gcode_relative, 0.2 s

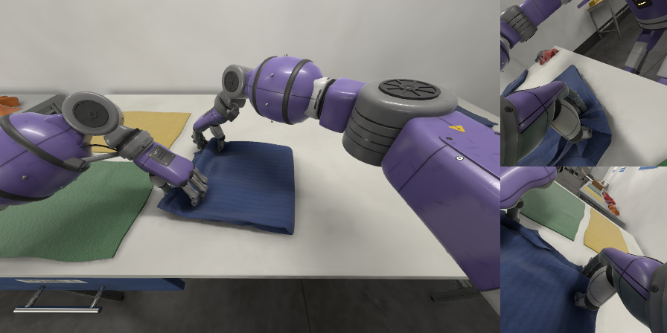R 613 119 822, -1 -2 -100, 21 98 -2, 34, tips 16 27 123, 21 74 125, 4 79 124, -13 80 122. L 430 159 821, 0 -1 -100, 21 98 0, 32, tips 16 -30 122, 21 -76 125, 4 -78 124, -12 -80 122. Base. Head 0 46. Camera 205 0 1159, 70 0 -72, 0 -100 0

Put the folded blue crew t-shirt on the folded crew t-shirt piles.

T1 G91 G1 X-0.4 Y-1.9 Z-0.4 A-0.2 B-0.2 C0.0 S27.4
T1 M100 (thumb) -0.6 -4.5 0.8
T1 M100 (middle) 0.0 -1.6 0.4
T1 M100 (ring) 0.0 -3.9 0.0
T2 G91 G1 X-0.1 Y-1.1 Z-0.1 A0.0 B0.0 C0.0 S34.3
T2 M100 (thumb) -0.7 9.1 2.2
T2 M100 (index) 0.0 -3.5 0.4
T2 M100 (middle) 0.0 -1.3 0.5
